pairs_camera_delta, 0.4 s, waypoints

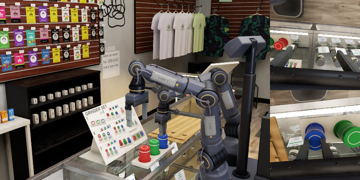R 159 246 1749, 0 97 23, -55 20 -81, 28. L 10 127 1304, 1 97 23, -55 19 -81, 110. Base. Camera 748, 0 -97 -23

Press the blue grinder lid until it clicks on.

R: position x=+1 y=+15 z=+3 | L: position x=+1 y=+0 z=-1
